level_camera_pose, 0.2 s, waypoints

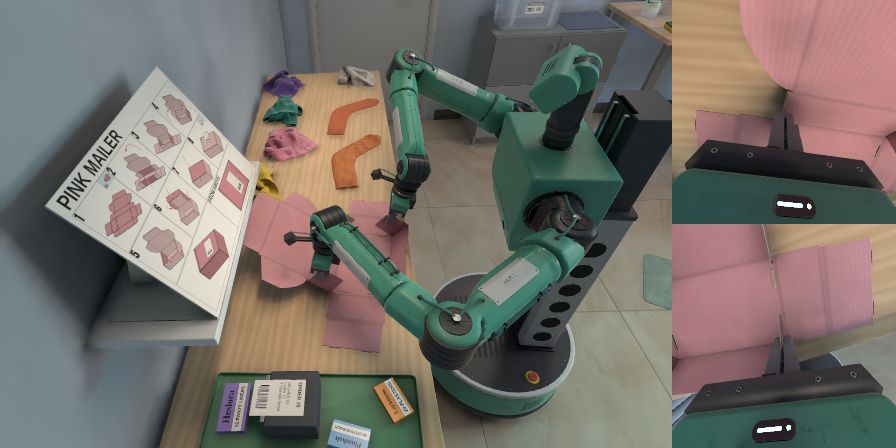R 124 858 891, -27 96 4, 17 1 99, 2. L -86 856 683, -18 98 4, 16 -1 99, 2. Base. Camera 1734, -3 70 72, 100 5 0
R531715473473596504517501599002 L479714421482598504516499599002 B500500500

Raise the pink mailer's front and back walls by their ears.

R528715474489599501517501599000 L481713420466594506516499599000
